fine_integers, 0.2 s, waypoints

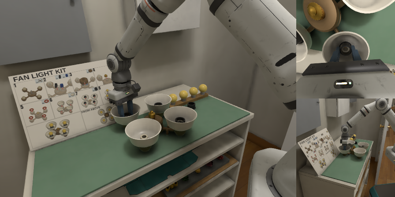R 628 -78 71, 0 1 -100, 19 98 1, 35. Base. Camera 216 378 429, 49 -76 -43, -85 -52 -7
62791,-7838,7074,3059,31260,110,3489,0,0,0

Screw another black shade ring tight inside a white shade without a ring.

62817,-7855,7160,10952,29546,52,0,7,-1,-3
